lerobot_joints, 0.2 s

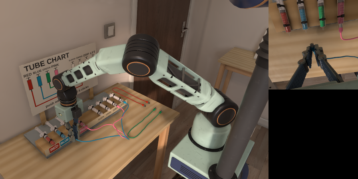R joints -58 50 -39 88 35 57 1, 499 293 99, -2 -1 -100, 11 -99 1, 10. Torso joints 364. Base. Camera -118 660 781, 53 -66 -53, -76 -64 4
{"j1.pos": -57.7, "j2.pos": 49.5, "j3.pos": -39.4, "j4.pos": 87.6, "j5.pos": 35.4, "j6.pos": 57.0, "j7.pos": 1.4, "grip.pos": 8, "t1.pos": 364.0, "forward.pos": 0.0, "left.pos": 0.0, "turn_left.pos": 0.0}

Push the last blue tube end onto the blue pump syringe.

{"j1.pos": -56.2, "j2.pos": 54.0, "j3.pos": -38.9, "j4.pos": 82.8, "j5.pos": 37.7, "j6.pos": 57.1, "j7.pos": 7.2, "grip.pos": 0, "t1.pos": 364.1, "forward.pos": 0.0, "left.pos": 0.0, "turn_left.pos": 0.0}
